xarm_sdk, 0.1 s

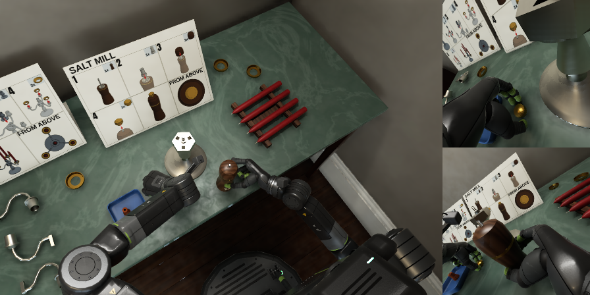R 437 -54 61, 32 88 -34, 94 -34 0, 38, tips 16 20 124, 25 72 125, 7 74 125, -10 43 56, -22 42 51. L 516 140 22, 0 0 -100, -87 -50 0, 37, tips 15 -20 125, 24 -72 126, 6 -73 125, -10 -40 66, -21 -39 60. Base. Camera 170 187 1055, 33 -25 -91, -50 -86 6
right.set_servo_cartesian([437.0, -53.8, 61.3, 180.0, -70.2, 70.0])
right.set_gripper_position(334)
right.move_thumb(16.0, 20.0, 124.3)
right.move_index(24.5, 71.9, 125.1)
right.move_middle(6.8, 73.6, 125.1)
right.move_ring(-10.3, 43.1, 56.1)
right.move_little(-22.2, 42.1, 51.0)
left.set_servo_cartesian([516.1, 139.6, 22.2, 179.9, 0.0, -60.3])
left.set_gripper_position(326)
left.move_thumb(15.0, -20.5, 124.6)
left.move_index(23.9, -71.6, 125.7)
left.move_middle(6.3, -72.9, 125.1)
left.move_ring(-9.9, -39.8, 66.0)
left.move_little(-21.2, -38.9, 59.5)
base.move(0.0, 0.0, 0.0)

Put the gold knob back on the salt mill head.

right.set_servo_cartesian([436.8, -54.1, 61.4, 180.1, -70.3, 69.9])
right.set_gripper_position(205)
right.move_thumb(20.3, 56.0, 112.2)
right.move_index(21.5, 53.3, 119.5)
right.move_middle(5.9, 58.6, 120.1)
right.move_ring(-10.6, 42.5, 55.6)
right.move_little(-21.8, 42.1, 51.1)
left.set_servo_cartesian([515.8, 139.4, 17.9, 179.9, 0.0, -60.3])
left.set_gripper_position(312)
left.move_thumb(15.0, -21.1, 124.6)
left.move_index(23.8, -72.5, 125.2)
left.move_middle(6.3, -71.2, 124.6)
left.move_ring(-9.9, -40.8, 66.0)
left.move_little(-21.2, -39.4, 59.9)
